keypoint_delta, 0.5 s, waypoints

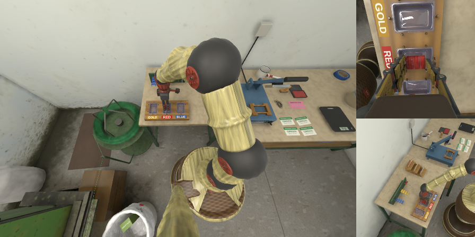R -81 738 470, 0 100 1, -2 -1 100, 49. Base. Camera 1608, 0 90 44, 100 0 0

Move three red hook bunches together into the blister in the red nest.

R498527500499500505499500496 B501500500
